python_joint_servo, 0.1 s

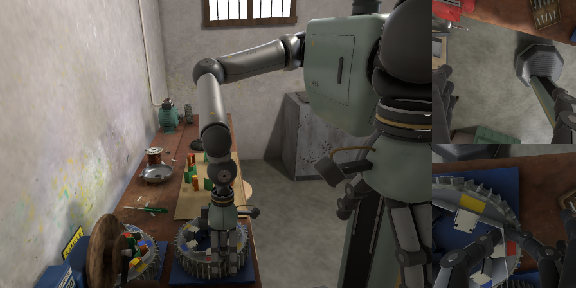R joints 83 -1 -114 88 -60 -9 98, 435 84 86, 3 10 -99, 16 98 10, 4, tips 0 -12 144, 23 79 145, 0 9 146, -23 79 145. L joints 17 136 -21 136 -57 31 -141, 303 451 399, 0 0 -100, 0 -100 0, 126, tips 0 76 145, 23 -74 147, 0 -74 147, -23 -74 147. Torso joints 818. Base. Camera 529 684 649, -13 -92 -38, -99 16 -4
right.servo_j([1.443, -0.012, -1.996, 1.544, -1.044, -0.151, 1.708])
right.gripper.move(0.004)
right.move_thumb(0.000, -0.012, 0.144)
right.move_index(0.023, 0.079, 0.145)
right.move_middle(0.000, 0.009, 0.146)
right.move_ring(-0.023, 0.079, 0.145)
left.servo_j([0.305, 2.382, -0.367, 2.366, -1.000, 0.542, -2.465])
left.gripper.move(0.126)
left.move_thumb(0.000, 0.076, 0.145)
left.move_index(0.023, -0.074, 0.147)
left.move_middle(0.000, -0.074, 0.147)
left.move_ring(-0.023, -0.074, 0.147)
torso.move(0.818)
base.move(0.000, 0.000, 0.000)

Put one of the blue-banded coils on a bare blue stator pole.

right.servo_j([1.468, 0.006, -1.973, 1.587, -1.071, -0.145, 1.730])
right.gripper.move(0.024)
right.move_thumb(0.000, -0.024, 0.144)
right.move_index(0.023, 0.096, 0.136)
right.move_middle(0.000, 0.020, 0.146)
right.move_ring(-0.023, 0.093, 0.137)
left.servo_j([0.306, 2.382, -0.367, 2.367, -1.000, 0.542, -2.465])
